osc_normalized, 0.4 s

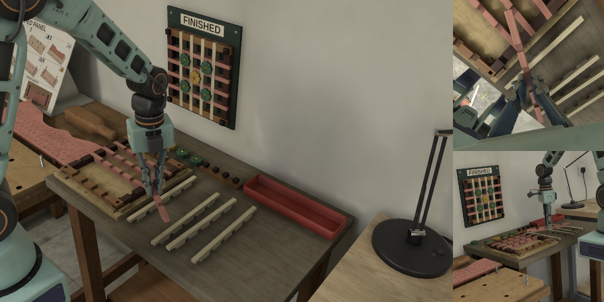R 404 -11 76, 0 -1 -100, 87 -48 1, 11. Base. Camera -151 -636 725, 67 50 -55, 62 -78 5

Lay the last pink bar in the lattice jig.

[-0.060, 0.597, 0.001, -0.009, -0.002, 0.430, 0.91, 0.000, 0.000, 0.000]
